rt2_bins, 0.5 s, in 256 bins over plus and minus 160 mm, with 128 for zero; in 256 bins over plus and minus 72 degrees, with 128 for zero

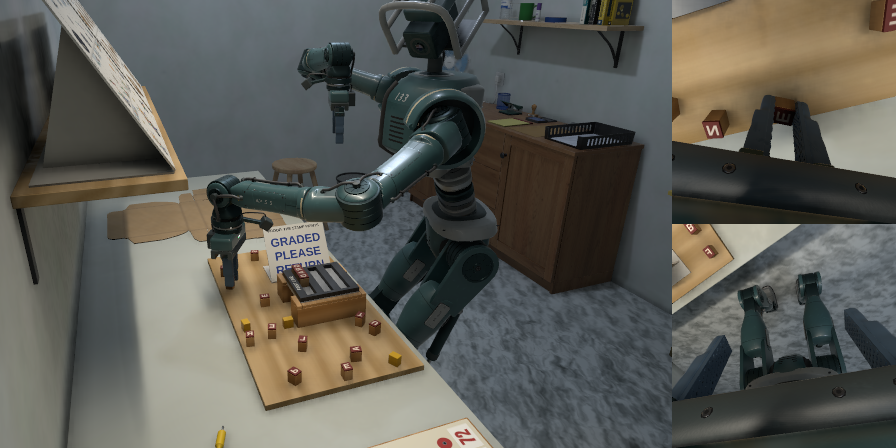R 272 -50 290, 0 0 -100, 0 -100 0, 110. L 539 306 41, 0 0 -100, 19 98 0, 19. Base. Camera 386 1398 628, -7 -92 -39, -100 7 1

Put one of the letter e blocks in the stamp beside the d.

0 128 128 128 128 128 128 0 76 161 169 128 128 86 234 128 128 128
